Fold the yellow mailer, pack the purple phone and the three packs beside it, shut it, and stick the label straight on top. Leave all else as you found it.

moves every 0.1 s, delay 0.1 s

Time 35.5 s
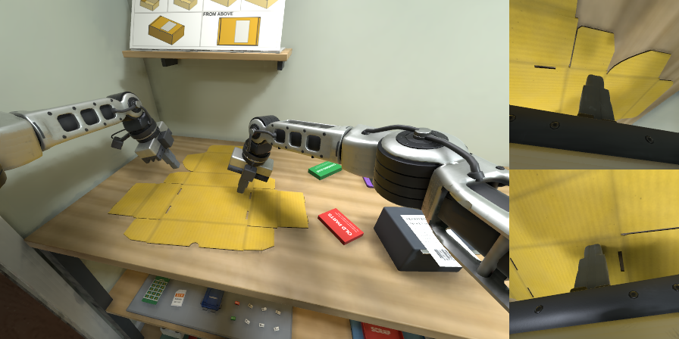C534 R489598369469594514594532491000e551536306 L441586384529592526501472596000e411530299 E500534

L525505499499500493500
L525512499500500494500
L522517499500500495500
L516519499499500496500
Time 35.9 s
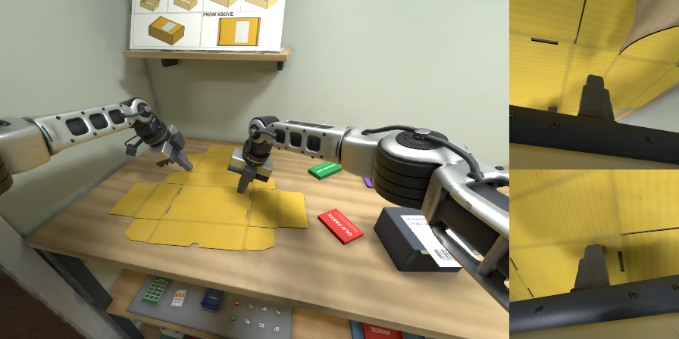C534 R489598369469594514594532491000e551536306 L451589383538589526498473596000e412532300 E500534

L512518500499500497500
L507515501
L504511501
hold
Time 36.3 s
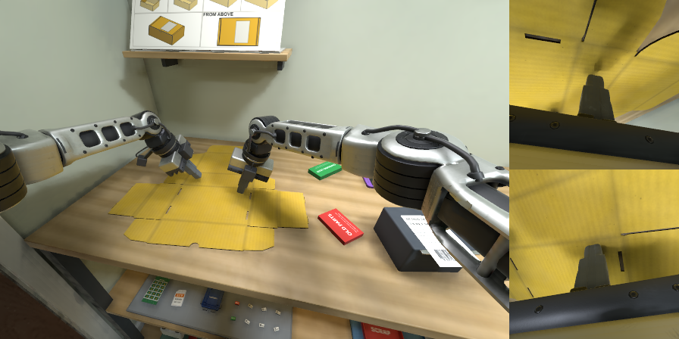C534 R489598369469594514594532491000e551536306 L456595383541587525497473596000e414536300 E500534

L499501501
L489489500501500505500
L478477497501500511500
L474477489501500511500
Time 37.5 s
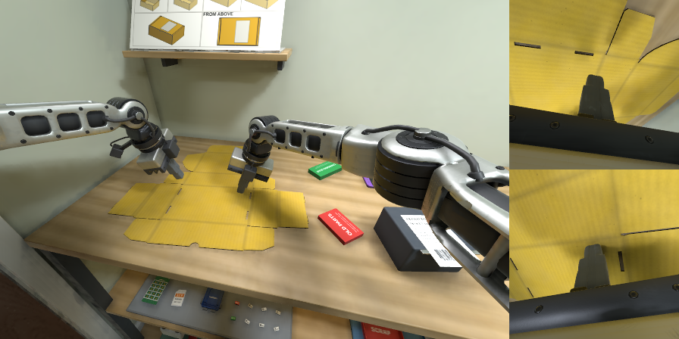C534 R489598369469594514594532491000e551536306 L447586370523593527503471596000e401523292 E500534

hold
L496502504500500501500
L488504510500500503500
L477506517500500505500
L468507524500500507500
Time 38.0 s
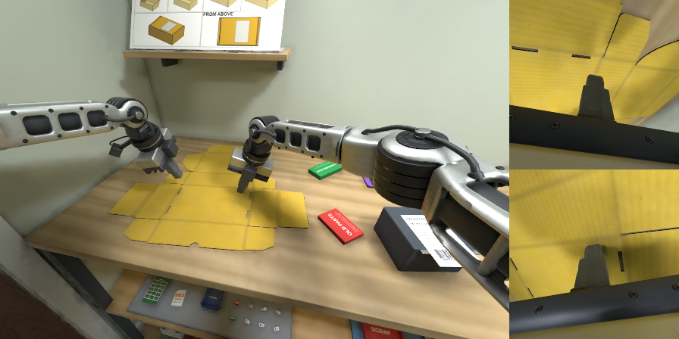C534 R489598369469594514594532491000e551536306 L444586371521594528503471596000e401523293 E500534

L463509528500500508500
L461511529501500509500
L467515524501500509500
L479521514501500508500
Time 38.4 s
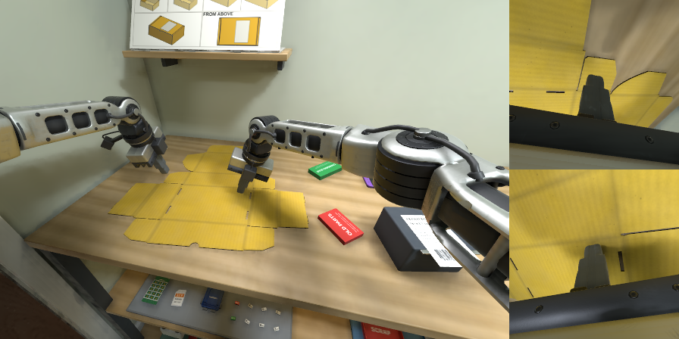C534 R489598369469594514594532491000e551536306 L429589382511595528507471596000e408527297 E500534

L490522506501500506500
L496518503
L499513502
L501510502
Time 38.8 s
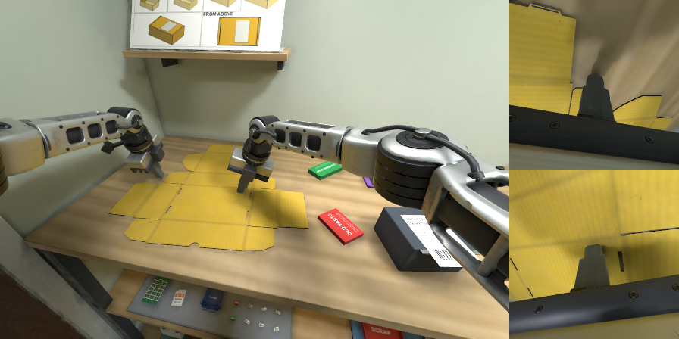C534 R489598369469594514594532491000e551536306 L423597386503596529509471595000e412532300 E500534

L501507501
hold
hold
L506506501
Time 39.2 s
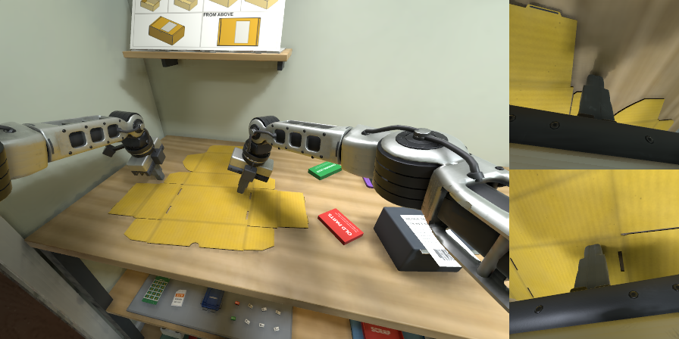C534 R489598369469594514594532491000e551536306 L423599386503595530509470595000e412533300 E500534

L511505500
L513505500
L512505500499501498500
L508504501499501492500
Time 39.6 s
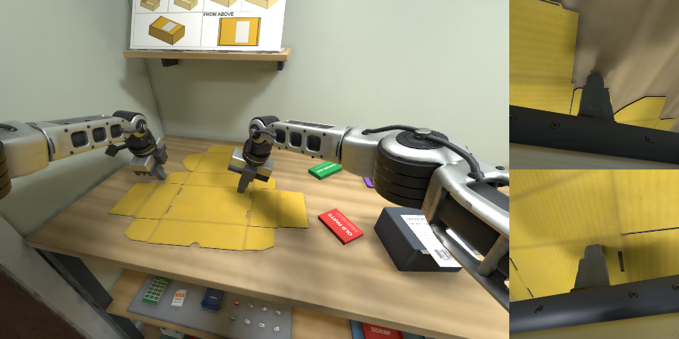C534 R489598369469594514594532491000e551536306 L425598386502595530509470595000e413532300 E500534

L508503501498501486500
L509502500498501483500
L509502500498501482500
L509501500498501483500
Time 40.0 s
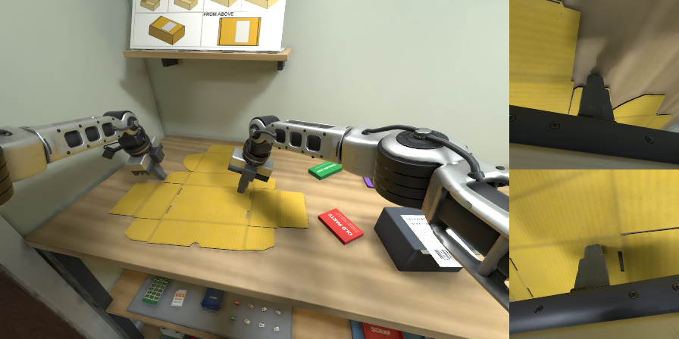C534 R489598369470594514594532491000e551536306 L426598386516595528505471595000e411535299 E500534

L508499501498501486500
L508496501498501491500
L509493501499501495500
L510491500
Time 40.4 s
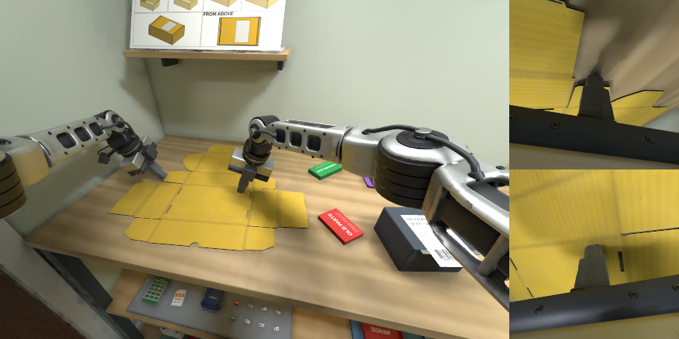C534 R489598369470594513594532491000e551536306 L426597385532591526500472596000e413538300 E500534

R500512500 L510491500500500499500
L509495500
L508500500499501499500
hold
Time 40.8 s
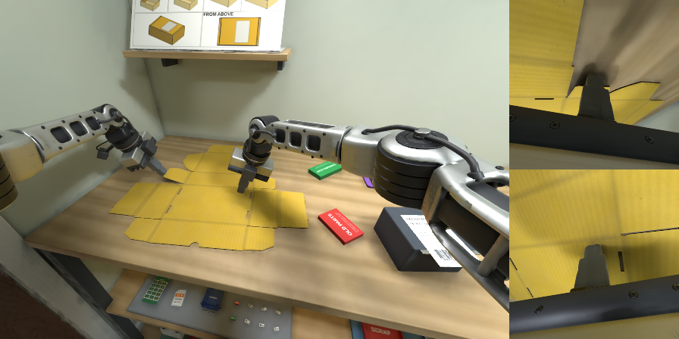C534 R489598369470594514594532491000e551536306 L427593385532591527499472596000e411536299 E500534

hold
L510499501499501500500
L513495501500501501500
L517492500500502501500
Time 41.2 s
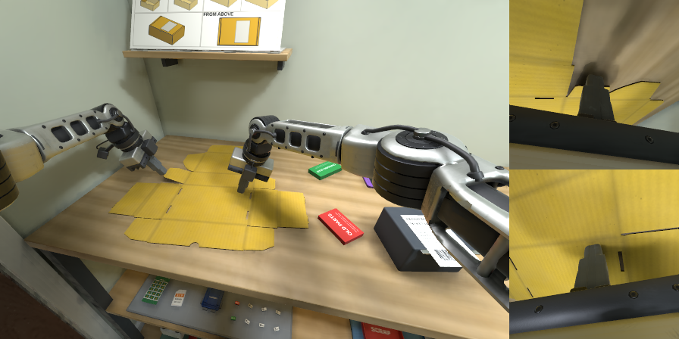C534 R489598369470594513594532491000e551536306 L427593385532591527500472596000e412536299 E500534

L520492499499502501500
L526494499499501502500
L531496499499501503500
L534500498499501499500
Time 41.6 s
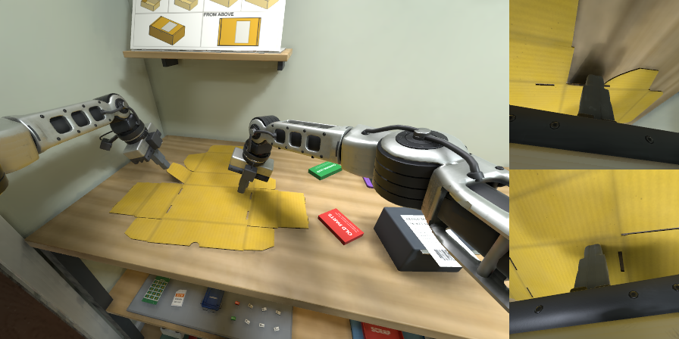C534 R490598369470594514594531491000e551536306 L432587386528592528501471596000e411531299 E500534

L534505498498501494500
L531513498497501491500
L529519499497501492500e507506503
L525525499498500495500e505509503
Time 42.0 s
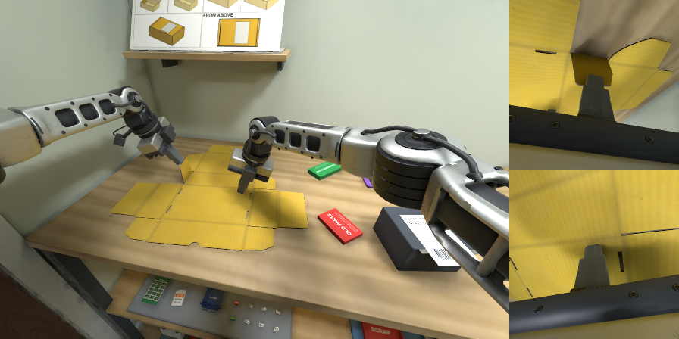C534 R489598369470594514594532491000e551536307 L444582384534590527500471596000e411530300 E500534

L519530500499500497500e504512502
L514529501499500497500e504514502
L513518500500500497500
L508514500
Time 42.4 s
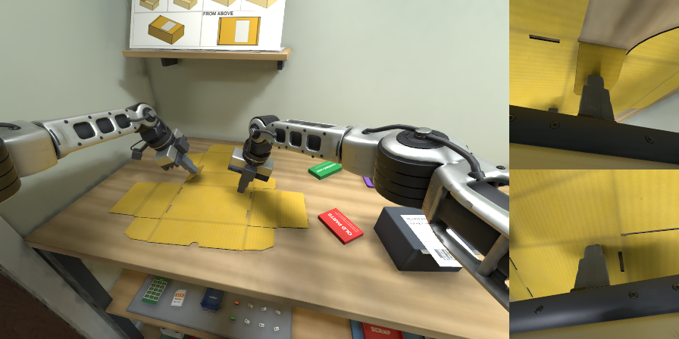C534 R489598369470594514594532491000e551536306 L454592383540588525499473596000e414534300 E500534

L504511501
L502507501
L499501501500500501500
L489490500500500506500
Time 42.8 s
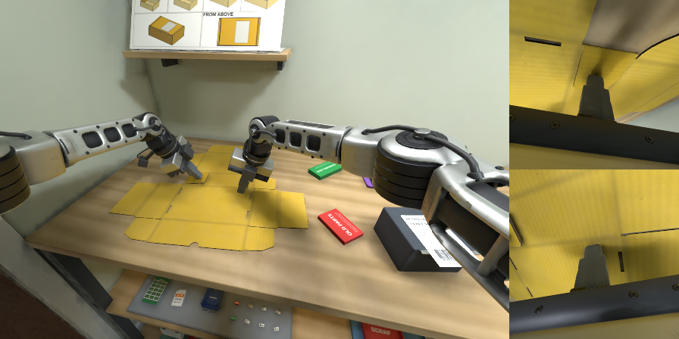C534 R489598369470594513594532491000e551536306 L456596383541587525498473596000e414536301 E500534

L478479497500500511500
L475478489501500510500
L478485481501500508500
L489492474500500507500
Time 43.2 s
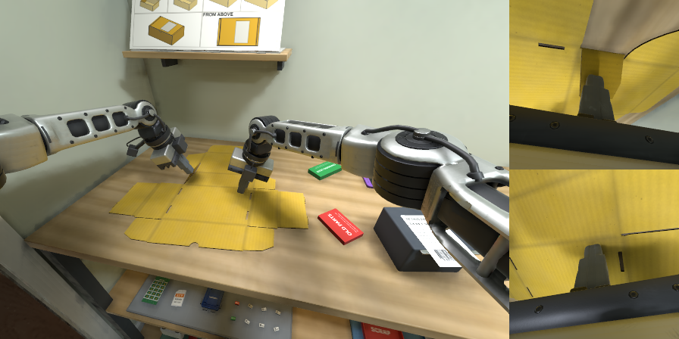C534 R489598369470594513594532491000e551536306 L449588381531591527501472596000e410529298 E500534

L500497472500500506500
L503500482500500504500
hold
hold
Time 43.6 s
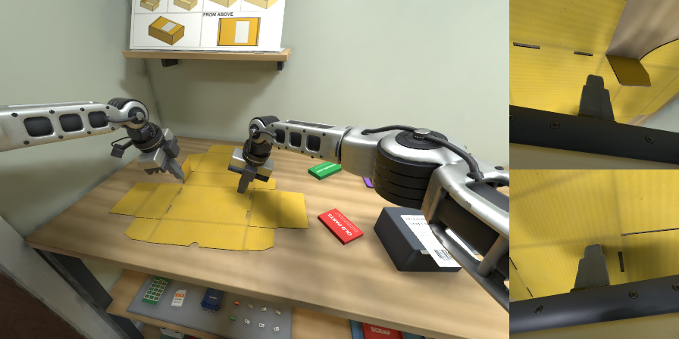C534 R489598369470594514594532491000e551536306 L447586370523593528504471595000e401523292 E500534

hold
L500502501499500500500
hold
hold
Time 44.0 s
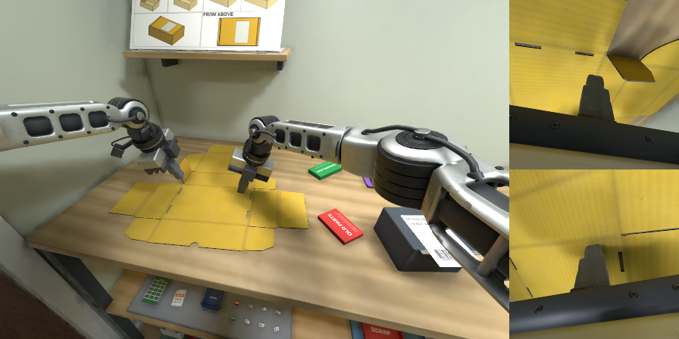C534 R489598369470594513594532491000e551536306 L447586370522594527504471596000e401523292 E500534

R500503500 L503502499500511503514
R502494501500501498500 L507504496500523506522
R511482503502501496500 L509504495499527507500
R523475506504501493500 L508503494500527508511
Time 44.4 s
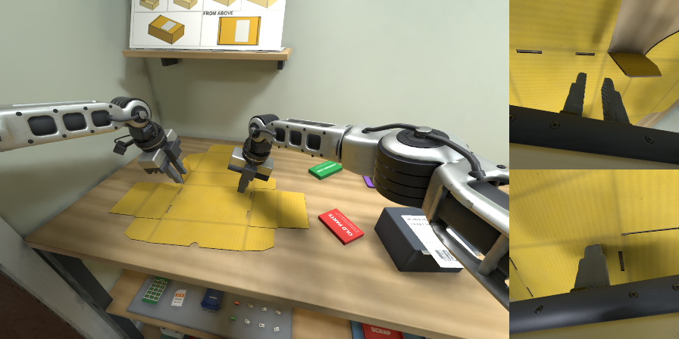C534 R490597368471595513595530490000e551535305 L448587369523595523521472594022e402524293 E500534

R537482509506502490500 L508504494500527508500
R545493511507502487500 L508504494500527508511e511498506
R548499513507501485500 L507504494500527507500
R545500512507501486500 L507503494500527507512
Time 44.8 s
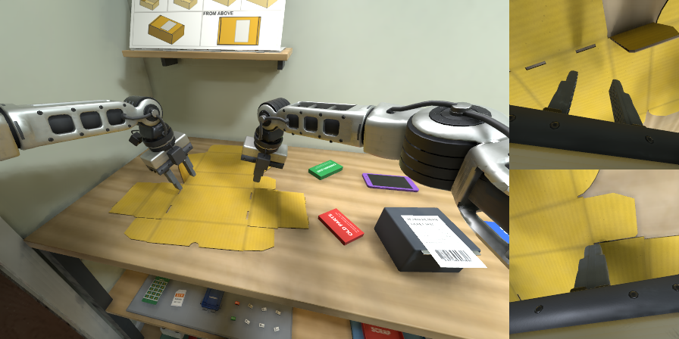C534 R504590372485596522598517490000e559527305 L452588366519597515559477578044e407524296 E500534

R535503509506501489500 L506504494499527508500
R525507506504501492500 L507503495499527508511
R512510503 L507503495500527507500
R504510501501500498500 L507504495500527507511
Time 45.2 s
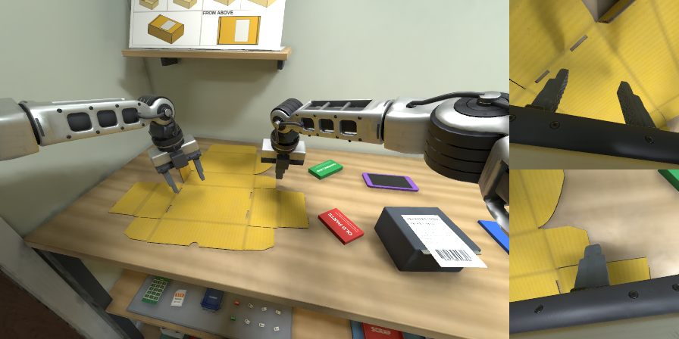C534 R520591376502595530599501490000e564525305 L455589364512599507587486547067e411524298 E500534

R501507501 L507505494500527508500
L506506495500526508506
L505512496500522506500
L504518497500516504500
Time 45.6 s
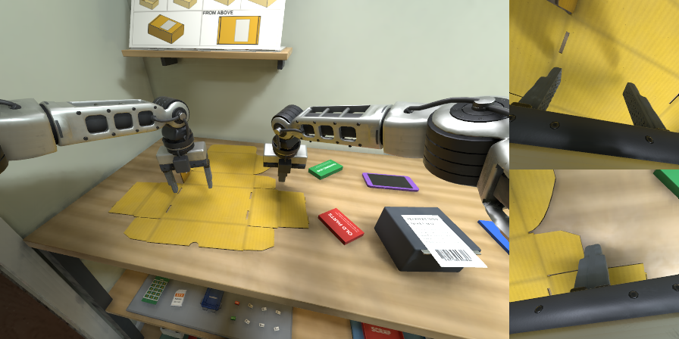C534 R521594376504595531599500490000e564526305 L457591361503600504600496509084e416525300 E500534

L502519498500509502500
L501515500500503501500
L500511500
L500509500e501501500
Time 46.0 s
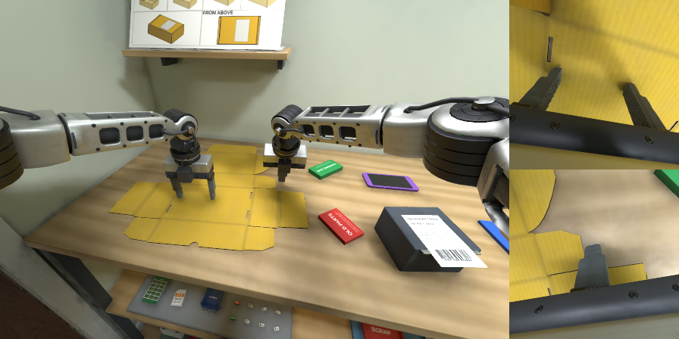C534 R521594376503595531599500490000e564526305 L459598361500600504600500493084e417528301 E500534

L500513500e502503501
L500516500e502506501
Le501508501
hold
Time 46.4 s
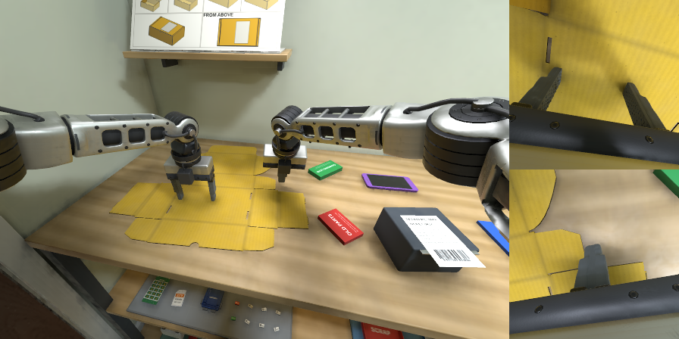C534 R521594377503595531599500490000e563526305 L459598361500600504600500493084e418528302 E500534

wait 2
L500516500
hold
R500502503
hold
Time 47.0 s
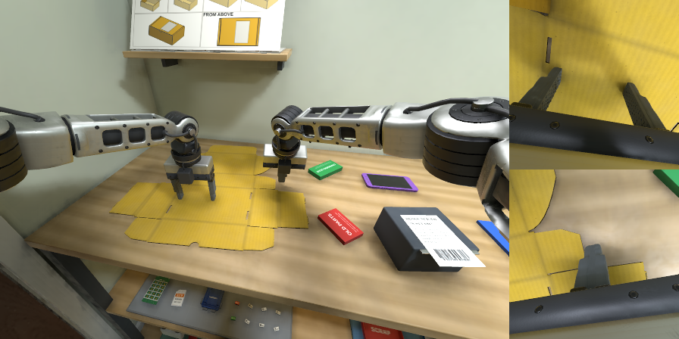C534 R521594377503595531599500490000e563526305 L459598361500600504600500493084e418528302 E500534

hold
hold
R499508501
R499514501499501500500
R499515502
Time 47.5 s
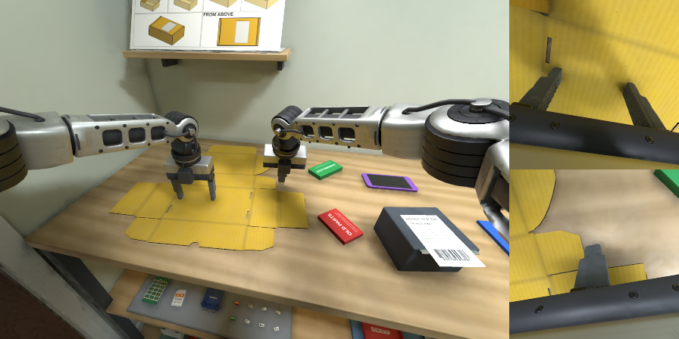C534 R521594377503595531599500490000e563527306 L459598361500600504600500493084e418528302 E500534

R498512502
R496508502
R495506502
R492506502
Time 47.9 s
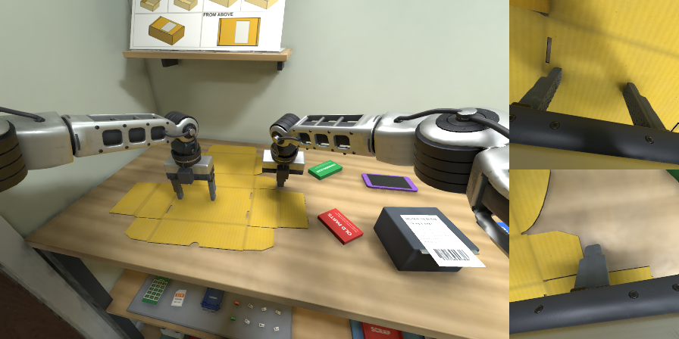C534 R520598377504595531599500489000e561529306 L458598361500600504600500493084e418528302 E500534

R490506502
R489506502
R490505502500499503500
R491505502501499509500
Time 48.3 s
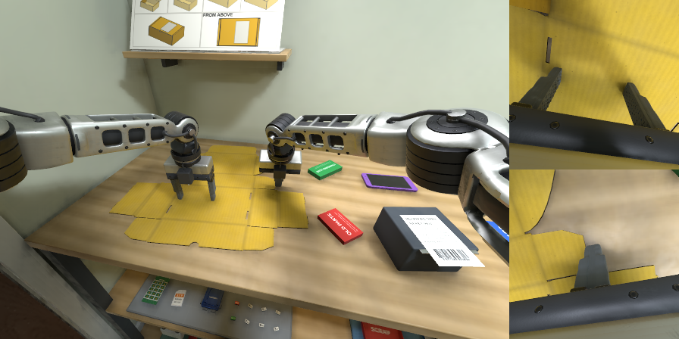C534 R519598377505595530599498488000e559530306 L458598361500600504600500493084e418528302 E500534

R491504502501499515500
R491503501501499518500e524503498
R491502501502499518500
R490501501502499516500
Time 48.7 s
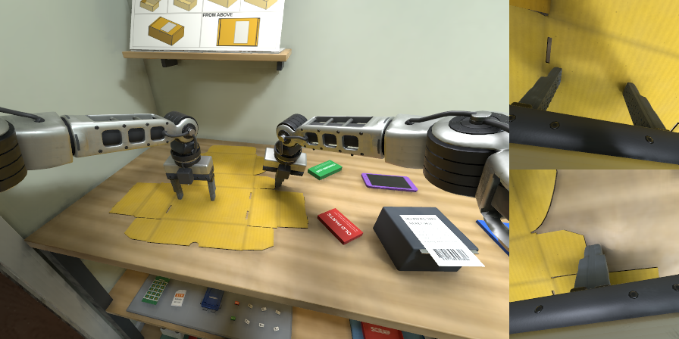C534 R518598378490594532598514489000e567530305 L458598361500600504600500493084e417528302 E500534

R490499501501499514500
R490496501501499510500
R490493501500499506500
R489491501
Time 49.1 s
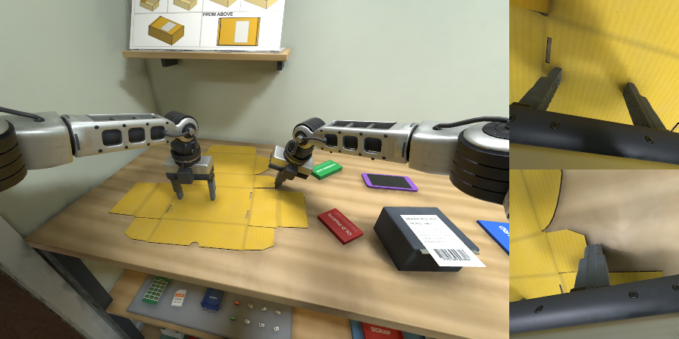C534 R518597377474590534594531489000e575532303 L458598361500600504600500493084e417528302 E500534

R489491501500500501500
R489495500
R491500500500499501500
hold
